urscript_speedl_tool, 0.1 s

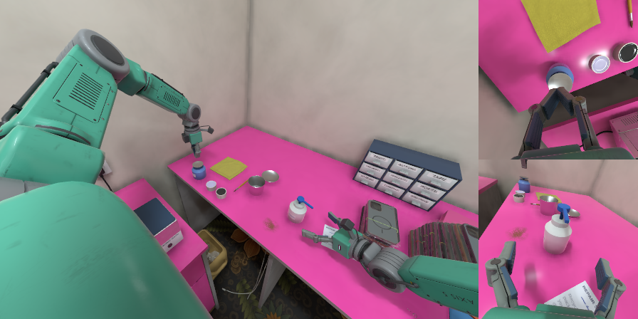R 272 541 352, -47 34 81, 86 0 50, 116. L -204 478 675, 0 100 0, 58 0 -82, 0. Base. Head 43 36. Camera 606, 0 60 80, 100 0 0

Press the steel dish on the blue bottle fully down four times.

speedl(in_tool([0.000, 0.000, 0.000, 0.00, 0.00, 0.00]), a=5) # right
rq_move(0) # right
speedl(in_tool([0.000, 0.000, 0.000, 0.00, 0.00, 0.00]), a=5) # left
rq_move(254) # left
set_base([0.000, 0.000, 0.00])
set_head([0.00, 0.00])
